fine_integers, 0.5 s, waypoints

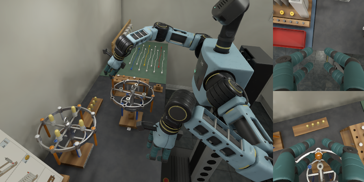R 590 -18 336, 41 -13 -90, -26 -96 2, 13, tips 19 -14 131, 19 14 131, -19 15 131, -19 -15 131. L 300 440 351, 20 1 -98, 10 -100 1, 23, tips 18 19 131, 19 -19 131, -19 -19 131, -19 20 131. Base. Camera 328 766 854, 10 -78 -61, -99 -17 4
59045,-1797,33555,29650,-3918,6659,1271,1865,-1447,13101,1857,1444,13085,-1857,1528,13133,-1857,-1533,13126,29967,43987,35122,-31218,-1547,-3129,2262,1826,1942,13078,1857,-1941,13053,-1857,-1928,13060,-1857,1961,13068,0,0,0

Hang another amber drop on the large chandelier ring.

58934,-1786,26695,29669,-3898,6649,1329,1864,-1506,13079,1857,1477,13096,-1857,333,12643,-1857,-226,12616,29975,43994,35118,-31215,-1547,-3129,2307,1824,1957,13081,1857,-1931,13059,-1857,-1965,13030,-1857,1970,13063,2,2,-1
